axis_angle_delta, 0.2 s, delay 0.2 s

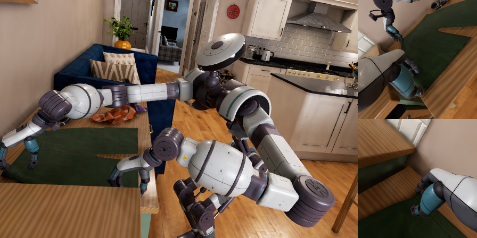R 992 79 870, 1 0 -100, 100 -7 1, 49, tips 21 23 153, 30 93 155, 6 93 155. L 662 304 860, -1 0 -100, -76 65 1, 50, tips 21 -23 153, 30 -93 154, 6 -93 154. Base. Camera 949 1017 1436, -49 -80 -35, -87 46 15

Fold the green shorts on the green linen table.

right position: -0.1 -0.5 -2.2; rotation: 0.14 -0.99 0.03 1.3; gripper: 5.0; thumb: 0.0 0.0 0.0; index: 0.0 0.0 0.0; middle: 0.0 0.0 0.0
left position: 0.6 -0.4 -2.1; rotation: -0.50 -0.80 -0.32 1.6; gripper: 5.0; thumb: 0.0 0.0 0.0; index: 0.0 0.0 0.0; middle: 0.0 0.0 0.0
